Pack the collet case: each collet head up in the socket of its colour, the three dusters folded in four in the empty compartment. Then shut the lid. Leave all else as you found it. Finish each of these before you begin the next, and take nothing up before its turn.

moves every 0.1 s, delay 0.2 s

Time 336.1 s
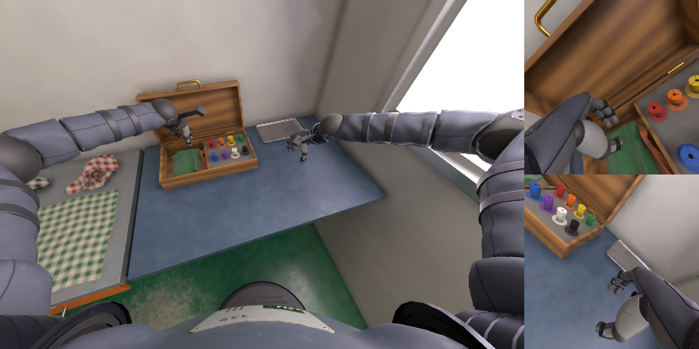C551 R535625376500600500456500590057t515511624i524583625m506583625r490541566l479539559e603547306 L424619390500600500532500405023t515472625i524434625m506434625r490460566l478461560e390553300 E500552

L500497498
hold
hold
L500500500
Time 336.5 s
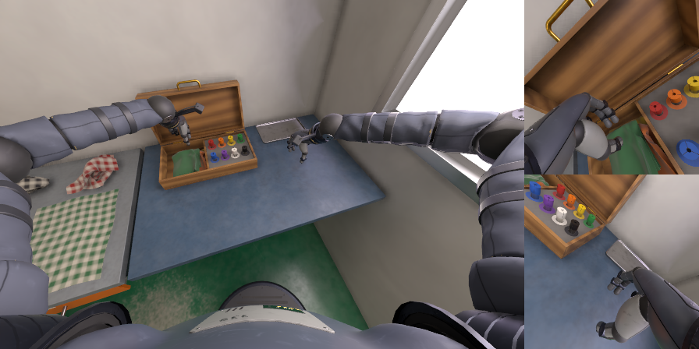C551 R535625376500600500456500590057t515511624i524583625m506583625r490541566l479539559e603547306 L424617389500600500532500405023t515472625i524434625m506434625r490460566l478461560e389552299 E500552

hold
L500497500501500500500
L501493500502500501500
L503488501504500502500
L503483502507500502500
L504478502509500503500
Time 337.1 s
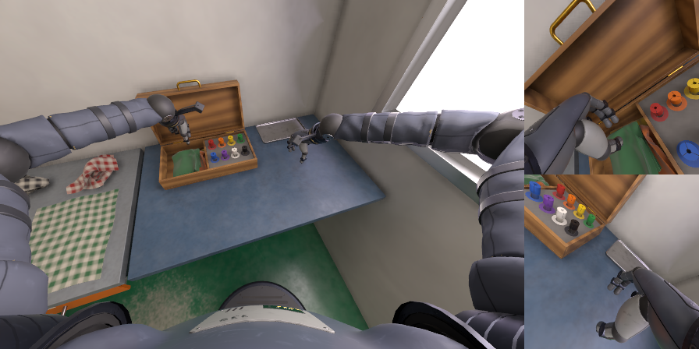C551 R535625376500600500456500590057t515511624i524583625m506583625r490541566l479539559e603547306 L425615389499600502532502405023t515472625i524434625m506434625r490460566l478461560e389552298 E500552

L505474502510500503500
L506470502511500504500e498490498
L507466502513500504500e497488496
L508464503514500505500
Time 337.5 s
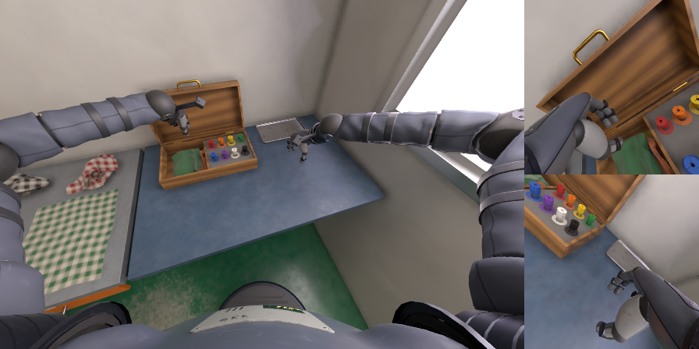C551 R535626376500600500456500590057t515511624i524583625m506583625r490541566l479539559e603547306 L427603391494598518531519407023t515472625i524434625m506434625r490460566l478461560e387549297 E500552

L507465503514500505500
L507465505514500504500
L506468507513500504500
L506468511513500505500e505492504
